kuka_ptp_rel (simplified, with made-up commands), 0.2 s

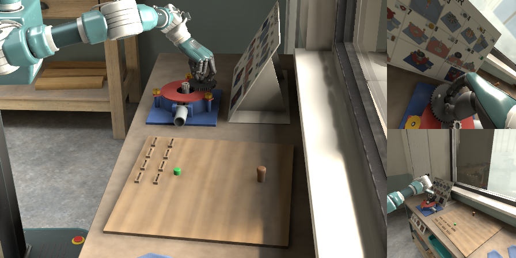R joints 104 -1 -112 79 71 -79 108, 603 122 89, 2 2 -100, 91 -41 1, 20, tips 15 28 124, 24 63 125, 6 64 125, -10 43 56, -22 41 51. Torso joints 601. Base. Camera 620 -1741 906, -2 88 -47, 100 1 -3

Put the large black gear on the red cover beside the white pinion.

GRIP(31.4)
SET_thumb({thumb_x 0.0, thumb_y -5.1, thumb_z 0.0})
SET_index({index_x 0.0, index_y 5.7, index_z 0.0})
SET_middle({middle_x 0.0, middle_y 4.7, middle_z 0.0})
SET_ring({ring_x 0.2, ring_y -0.6, ring_z 1.4})
SET_little({little_x -0.5, little_y -1.0, little_z 0.6})
